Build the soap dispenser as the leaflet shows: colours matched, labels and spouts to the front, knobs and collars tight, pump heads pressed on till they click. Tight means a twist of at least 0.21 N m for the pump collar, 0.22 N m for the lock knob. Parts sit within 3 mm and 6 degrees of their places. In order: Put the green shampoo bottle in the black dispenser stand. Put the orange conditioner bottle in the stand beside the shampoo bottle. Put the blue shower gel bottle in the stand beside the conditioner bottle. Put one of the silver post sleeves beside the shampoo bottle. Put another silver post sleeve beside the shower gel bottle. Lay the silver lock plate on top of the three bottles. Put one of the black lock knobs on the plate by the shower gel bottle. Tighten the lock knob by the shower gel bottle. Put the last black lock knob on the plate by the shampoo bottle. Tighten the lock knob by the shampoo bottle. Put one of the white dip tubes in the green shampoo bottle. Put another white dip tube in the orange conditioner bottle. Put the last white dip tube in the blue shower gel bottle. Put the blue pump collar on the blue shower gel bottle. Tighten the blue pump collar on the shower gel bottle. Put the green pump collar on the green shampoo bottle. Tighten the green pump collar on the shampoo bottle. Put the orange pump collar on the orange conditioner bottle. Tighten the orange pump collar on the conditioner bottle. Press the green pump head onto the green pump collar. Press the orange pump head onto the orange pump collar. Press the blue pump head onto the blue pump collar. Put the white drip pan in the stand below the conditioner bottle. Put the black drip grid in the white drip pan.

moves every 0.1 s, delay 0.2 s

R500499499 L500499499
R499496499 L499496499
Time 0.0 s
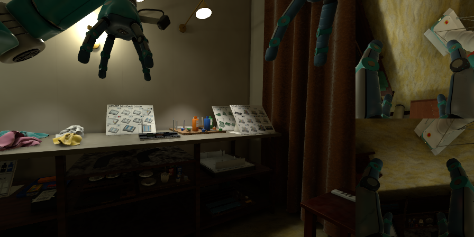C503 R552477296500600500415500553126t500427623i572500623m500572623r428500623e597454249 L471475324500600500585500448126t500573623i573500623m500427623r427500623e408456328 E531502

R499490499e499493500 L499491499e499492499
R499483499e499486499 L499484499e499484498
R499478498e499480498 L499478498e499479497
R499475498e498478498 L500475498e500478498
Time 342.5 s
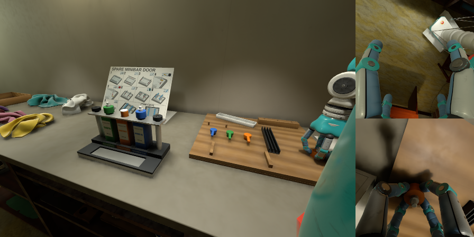C523 R612568341500600501425499566025t500480622i519500623m500518623r481500623e614447315 L399471221500600500570500572126t500573623i573500623m500427623r427500623e384450158 E454523

R451480503500470499500e501496496
R446480505500467500500e501500499
R445479505500466500500
R444480504500466500500
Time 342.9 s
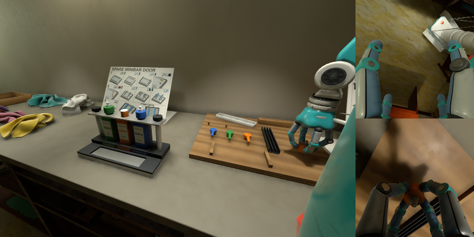C523 R597561342500600500407500538025t500480622i519500623m500518623r481500623e615444313 L399471221500600500570500572126t500573623i573500623m500427623r427500623e384450158 E454523

R444480504500466500500
R444480504500466500500
R444479504500466500500
R444479504500466500500
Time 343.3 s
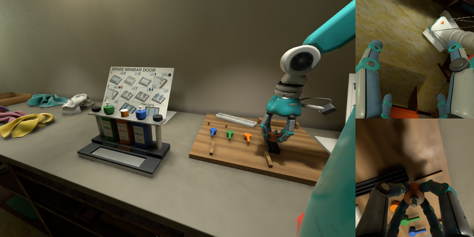C523 R575554345500600500400500493025t500480622i519500623m500518623r481500623e613446317 L399471221500600500570500572126t500573623i573500623m500427623r427500623e384450158 E454523

R444480504500466500500
R444480504500466500500
R445479504500466500500
R445479504500466500500
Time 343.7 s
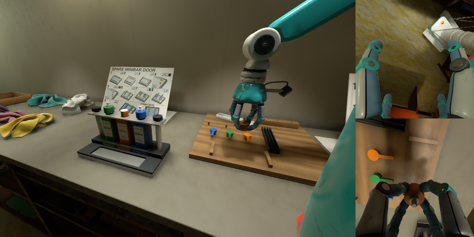C523 R548544347500600500421500439025t500480622i519500623m500518623r481500623e606452327 L399471221500600500570500572126t500573623i573500623m500427623r427500623e384450158 E454523

R444479504500466500500e461509526
R444480504500466501500
R444480504500466500500
R445480503500466500500
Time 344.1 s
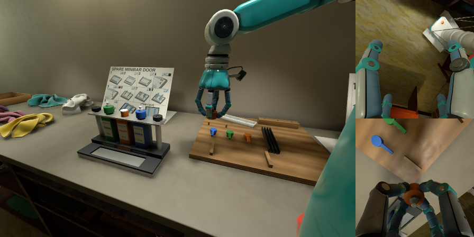C523 R526537349500600500456500410025t500480622i519500623m500518623r481500623e591458340 L399471221500600500570500572126t500573623i573500623m500427623r427500623e384450158 E454523

R444481503500466500500
R444483504500466500500
R443485504501465501500
R443488504501465501500
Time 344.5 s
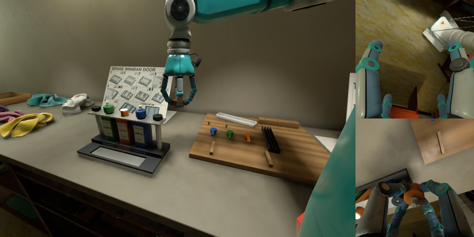C523 R498528351500600500513500401025t500480622i519500623m500518623r481500623e569461347 L399470221500600500570500572126t500573623i573500623m500427623r427500623e384450158 E454523

R443492504501468500500
R444501504500480500500i481499491r519499491e443506493
R449510503
R466517502501499501500
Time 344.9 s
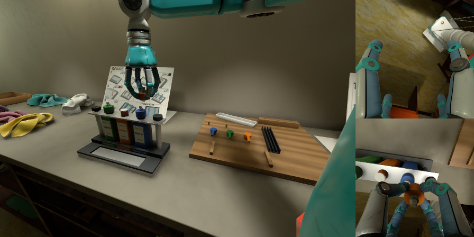C523 R476524353500600500555500417025t500480622i519500623m500518623r481500623e545464349 L399471221500600500570500572126t500573623i573500623m500427623r427500623e384450158 E454523

R484521501
R496514501
hold
hold
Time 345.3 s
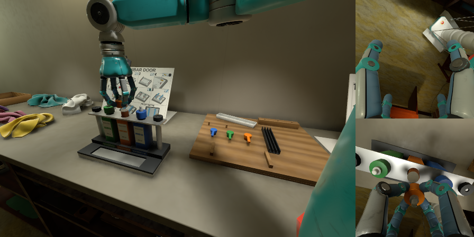C523 R457531354500600500565500424025t500480622i519500623m500518623r481500623e529469345 L399471221500600500570500572126t500573623i573500623m500427623r427500623e384450158 E454523

Ri481499491r519499491
Ri481499491r519499491
Ri481499491r519499491
Ri481499491r519499491
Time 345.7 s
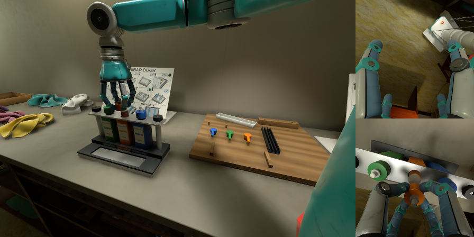C523 R457533354500600500565501424025t500480622i519500623m500518623r481500623e528470345 L399471221500600500570500572126t500573623i573500623m500427623r427500623e384450158 E454523

Ri481499491r519499491
Ri481499491r519499491
Rt500513494i481499491r519499491
Ri481498491r519498491
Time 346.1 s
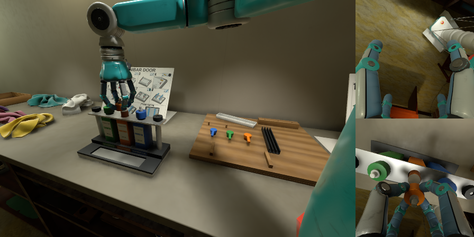C523 R457533354499600500565501424025t500480622i519500623m500518623r481500623e528470345 L399471221500600500570500572126t500573623i573500623m500427623r427500623e384450158 E454523

Ri481498491r519498491
R501498501i481498491r519498491
R501498503i481498491r519498491
R501498504i481498491r519498491
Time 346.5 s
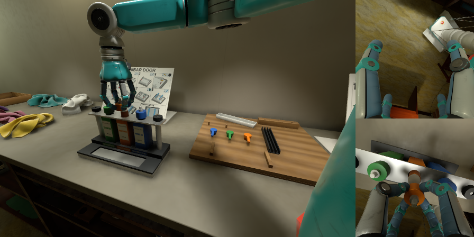C523 R457533354499600500565501424025t500480622i519500623m500518623r481500623e528470345 L399471221500600500570500572126t500573623i573500623m500427623r427500623e384450158 E454523

R501499505i481498491r519498491
R501499505i481498491r519498491
R501499505i481498491r519498491
R501499504i481498491r519498491
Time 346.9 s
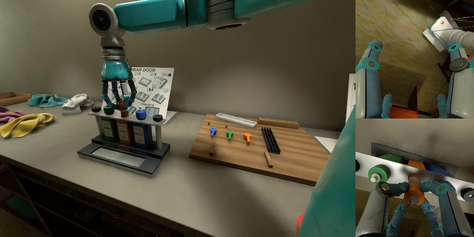C523 R457533356500600500565501424025t500480622i519500623m500518623r481500623e528470345 L399471221500600500570500572126t500573623i573500623m500427623r427500623e384450158 E454523

R501500502i481498491r519498491
R500502501i481498491r519498491
R500504500i481498491r519498491
R501504499i481498491r519498491
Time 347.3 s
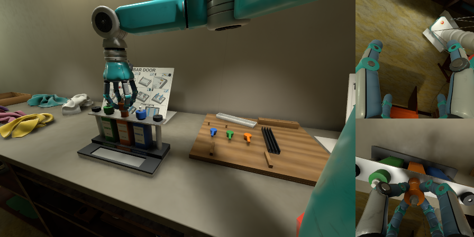C523 R457533358500600500565501424025t500480622i519500623m500518623r481500623e528471345 L399471221500600500570500572126t500573623i573500623m500427623r427500623e384450158 E454523

R501504499i481498491r519498491
R501503500i481498491r519498491
R501503500i481498491r519498491
R501503499i481498491r519498491
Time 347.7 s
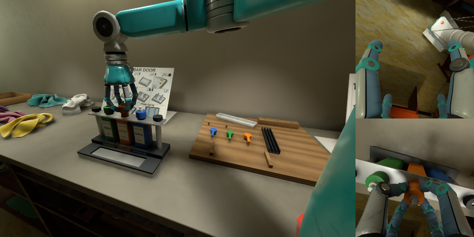C523 R457536358499600500565501424025t500480622i519500623m500518623r481500623e528472345 L399471221500600500570500572126t500573623i573500623m500427623r427500623e384450158 E454523

R501498499i481498491r519498491
Ri481498491r519498491
R500499500i481498491r519498491
Ri481498491r519498491
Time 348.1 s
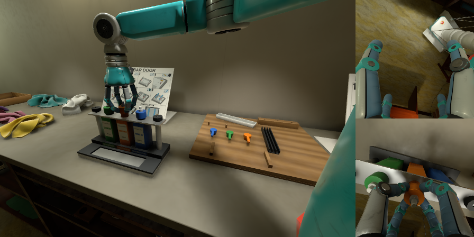C523 R457536359499600501565501424025t500480622i519500623m500518623r481500623e528473345 L399471221500600500570500572126t500573623i573500623m500427623r427500623e384450158 E454523

Ri481498491r519498491
Ri481498491r519498491
R501499499500511500500i481498491r519498491
R501499499500534500500i481498491r519498491
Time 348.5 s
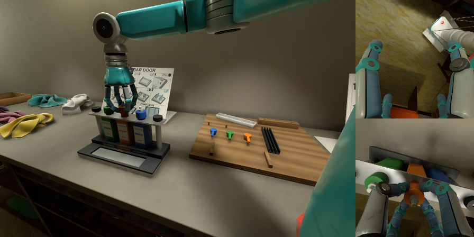C523 R457536359500600500565501424025t500480622i519500623m500518623r481500623e528473345 L399471221500600500570500572126t500573623i573500623m500427623r427500623e384450158 E454523

R501499499500551500500i481498491r518498491
R501499500499556500500i481498491r519498491e498499500
R501499500499557500500i482497491r519497491
R501499500500558500500i482497491r519497491
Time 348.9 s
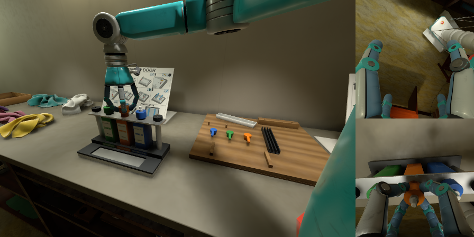C523 R457536358500600501526501404025t500480622i519500623m500518623r481500623e528473345 L399471221500600500570500572126t500573623i573500623m500427623r427500623e384450158 E454523

R501499499500558500500t500513493i482497491r519497491e500499500
R501499499500558500500i482497491r519497491
R501499499500558500500i482497491r518497491
R501499499500558500500i482497491r519497491e498498500 L501499499
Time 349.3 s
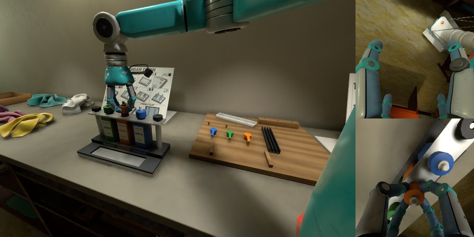C523 R457536359500600500453500412025t500480622i519500623m500518623r481500623e528472345 L399471221500600500570500572126t500573623i573500623m500427623r427500623e384450158 E454523

R501499499500557500500i482497491r519497491
R501499499500557500500i482497491m499482491r519497491
R502499499499558500500i482497491r519497491e500498500
R502499499499558500500i482497491r519497491
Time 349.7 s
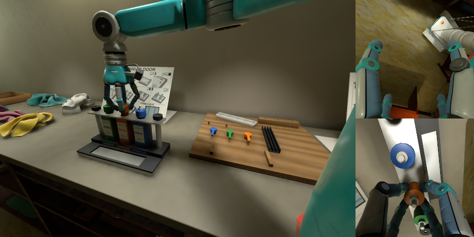C523 R457535359500600501402500479025t500480622i519500623m500518623r481500623e527471345 L399471221500600500570500572126t500573623i573500623m500427623r427500623e384450159 E454523

R502499499500558500500i482497491m499481490r519497491
R501499499500558500500i482497491m499482490r519497491e499499500
R501499499499557500500i482497491m499482490r519497491 Le500499499
R501499498499557500500i482497491m499482491r519497491
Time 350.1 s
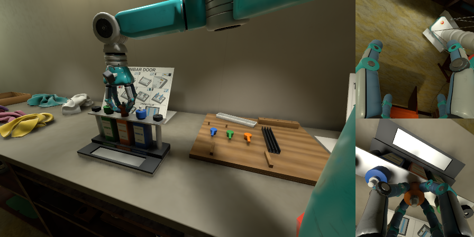C523 R457536359500600501428500569025t500480622i519500623m500518623r481500623e527471345 L399471221500600500570500572126t500573623i573500623m500427623r427500623e384450158 E454523

R501499498500558500500i482497491m499482491r519497491
R501499498500558501500i482497491m499482491r519497491
R501499498500557501500i482497491m499482491r518497491
R501499498499557500500i482497491m499482491r518497491e499498500
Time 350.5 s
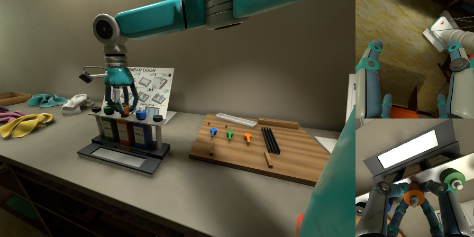C523 R457537359500600500506500600025t500480622i519500623m500518622r481500623e527470345 L399471221500600500570500572126t500573623i573500623m500427623r427500623e384450158 E454523

R500499498499558500500i481497491m499482491r518497491
R500499499500558500500i481497491m499482491r518497492
R500499499500547501500i481497491m499482491r518497492
R501499499500524501500i481497491m499482491r518497491
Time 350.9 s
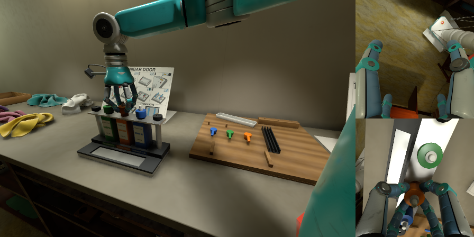C523 R457536359500600500580500560025t500480622i519500623m500518622r481500622e527469345 L399471221500600500570500572126t500573623i573500623m500427623r427500623e384450158 E454523

Ri482497491m499482491r519497491
Ri481497491m499482491r518497491
Ri481497491m499482491r518497491
Rt500508497i489498496m500490496r511498496
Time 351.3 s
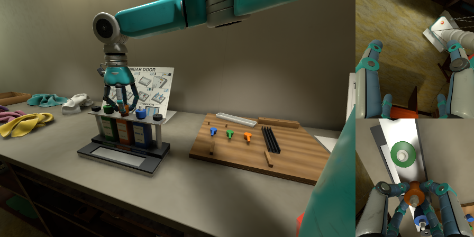C523 R457536359500600501598500521025t500480622i519500623m500518622r481500622e527469345 L399471221500600500570500572126t500573623i573500623m500427623r427500623e384450158 E454523

R500499499500498500500t500501500i499500500m500499500r501500500
R500499499500497500500t500499500i501500500m500501500r499500500
R500499499500495500500t500498500i502500500m500502500r498500500
R501499499500484500500t500497500i503500500m500503500r497500500e500498500
R501498500500464500500t500496500i503500500m500504500r496500500
R500497500500449500500i503500500
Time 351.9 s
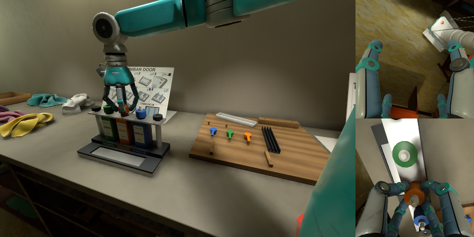C523 R457536358500600501597500525029t500478623i521500623m500520623r479500623e527469345 L399471221500600500570500572126t500573623i573500623m500427623r427500623e384450158 E454523

R500498499500443500500t500499500e500501500
R500498499500442500500t500501500
R501497500500443500500t500501500i502500500m500503500r498500500
R501498500500443500500t500499500
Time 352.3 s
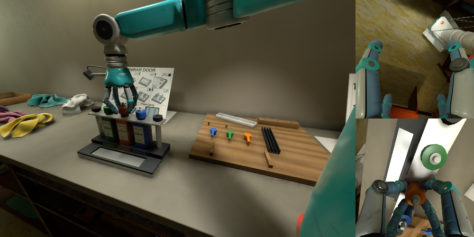C523 R457537358500600500560500580036t500474623i525500623m500524623r475500623e527470345 L399471221500600500570500572126t500573623i573500623m500427623r427500623e384450158 E454523

R501498500500443500500r498500500e500500500
R500498499500442500500i501500500
R500498499501442500500m500501500
R501499499501443500500t500499500
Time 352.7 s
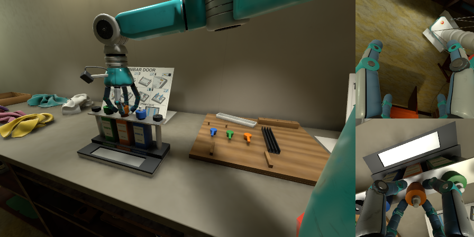C523 R457537359500600500489500599038t500474623i526500623m500526623r474500623e527471345 L399471221500600500570500572126t500573623i573500623m500427623r427500623e384450158 E454523

R501498499500443500500e501499500
R501498500500442500500
R500497500500442500500
R501499499500443500500
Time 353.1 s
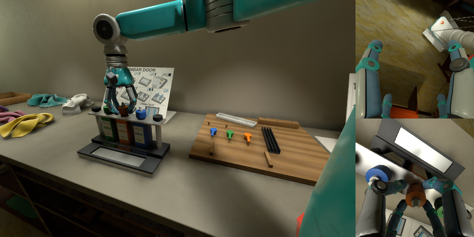C523 R457537358500600500417500556040t500473623i527500623m500527623r473500623e528471345 L399471221500600500570500572126t500573623i573500623m500427623r427500623e384450158 E454523

R500498499501443500500e499500500
R501498499501443500500
R501497499500442500500
R501498500500442500500e500500500
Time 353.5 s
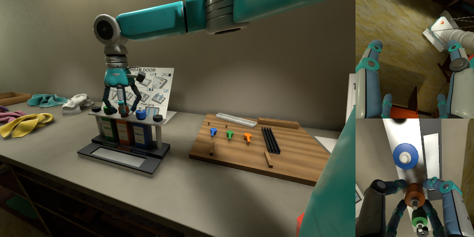C523 R457537358500600500404500473041t500473623i527500623m500527623r473500623e528472345 L399471221500600500570500572126t500573623i573500623m500427623r427500623e384450158 E454523

R500499500501443500500
R500498499501443500500
R501498499500442500500
R501498499500442500500e501498500
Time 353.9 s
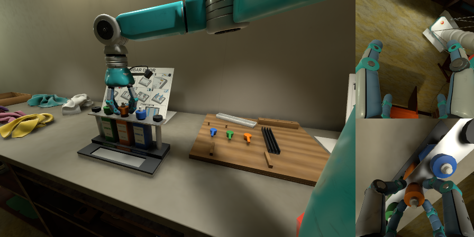C523 R457537359500600500469500405041t500473623i527500623m500527623r473500623e528473345 L399471221500600500570500572126t500573623i573500623m500427623r427500623e384450158 E454523

R501498500501443500500
R500497500501443500500
R501498499500443500500
R501499499500453500500
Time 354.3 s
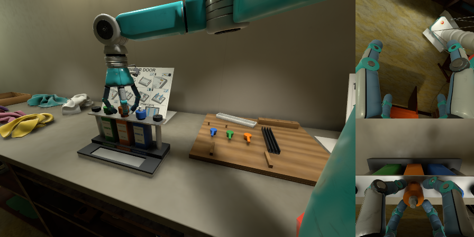C523 R457537359500600500552500415041t500473623i527500623m500527623r473500623e528473345 L399471221500600500570500572126t500573623i573500623m500427623r427500623e384450158 E454523

R501498500500476500500
R500498499500493500500
hold
hold
